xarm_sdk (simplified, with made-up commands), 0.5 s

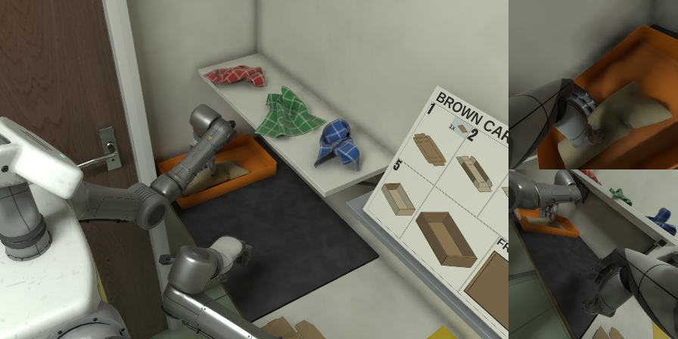R 436 83 152, 21 12 -97, 85 47 24, 41, tips 14 22 135, 25 79 135, 6 79 135, -11 80 131. L 621 574 38, -1 -34 -94, -3 -94 34, 38, tips 14 -24 134, 25 -78 135, 6 -78 135, -11 -78 131. Base. Camera 96 -624 1108, 39 67 -64, 86 -51 -1
right.set_servo_cartesian([436.3, 82.9, 151.5, 166.0, -0.1, 119.2])
right.set_gripper_position(337)
right.move_thumb(13.8, 21.9, 134.5)
right.move_index(24.8, 79.0, 135.4)
right.move_middle(6.3, 79.3, 135.1)
right.move_ring(-11.3, 79.6, 131.4)
left.set_servo_cartesian([620.9, 573.9, 37.6, 160.3, 0.1, -2.1])
left.set_gripper_position(312)
left.move_thumb(14.2, -23.7, 134.0)
left.move_index(25.2, -78.2, 135.3)
left.move_middle(6.2, -77.8, 135.2)
left.move_ring(-11.5, -77.7, 131.2)
base.move(0.0, 0.0, 0.0)

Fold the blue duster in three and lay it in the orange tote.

right.set_servo_cartesian([436.4, 82.9, 151.2, 166.0, -0.1, 119.2])
right.set_gripper_position(333)
right.move_thumb(13.8, 21.8, 134.1)
right.move_index(25.1, 78.9, 135.5)
right.move_ring(-11.3, 79.8, 131.5)
left.set_servo_cartesian([621.1, 581.7, 44.6, 164.1, 0.4, -2.6])
left.set_gripper_position(310)
left.move_thumb(14.0, -23.9, 134.0)
left.move_index(25.2, -78.0, 135.3)
left.move_middle(6.1, -77.6, 135.2)
left.move_ring(-11.4, -77.9, 131.2)
base.move(0.0, -0.2, 0.0)
